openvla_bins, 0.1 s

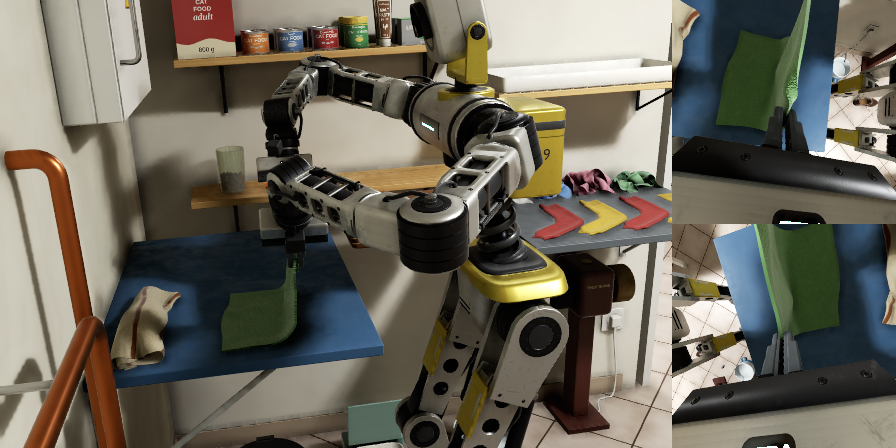R -96 -17 1381, 9 100 3, -99 9 -11, 3. L -72 63 1210, -2 63 78, 99 -8 8, 6. Base. Camera 588, -5 -95 -31

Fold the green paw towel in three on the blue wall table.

135 133 131 127 128 129 10 135 133 130 128 129 128 16 128 128 128
